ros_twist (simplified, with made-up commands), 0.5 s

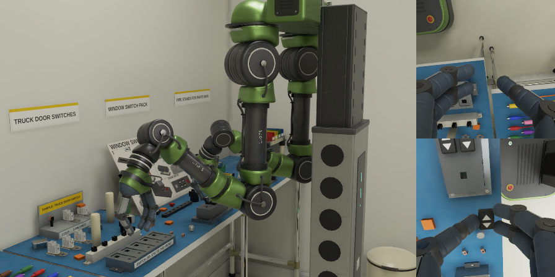R 336 12 96, -4 0 -100, -100 -1 4, 14, tips 0 -15 145, 12 17 146, -12 16 146. L 276 492 152, 0 0 -100, 21 98 0, 26, tips 0 22 146, 12 -21 147, -12 -21 146. Base. Camera -391 1375 545, 46 -87 -16, -89 -46 -1

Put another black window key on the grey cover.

right_twist: {linear: {x: 0.000, y: -0.003, z: 0.000}, angular: {x: 0.01, y: 0.00, z: 0.00}}
right_gripper: {position: 0.000}
right_thumb: {thumb_x: 0.000, thumb_y: 0.000, thumb_z: 0.000}
right_index: {index_x: 0.000, index_y: 0.000, index_z: 0.000}
right_middle: {middle_x: 0.000, middle_y: 0.000, middle_z: 0.000}
left_twist: {linear: {x: 0.000, y: -0.003, z: 0.001}, angular: {x: 0.00, y: 0.00, z: 0.00}}
left_gripper: {position: 0.026}
left_thumb: {thumb_x: 0.000, thumb_y: 0.000, thumb_z: 0.000}
left_index: {index_x: 0.000, index_y: 0.000, index_z: 0.000}
left_middle: {middle_x: 0.000, middle_y: 0.000, middle_z: 0.000}
cmd_vel: {linear: {x: 0.000, y: -0.167}, angular: {z: -0.009}}
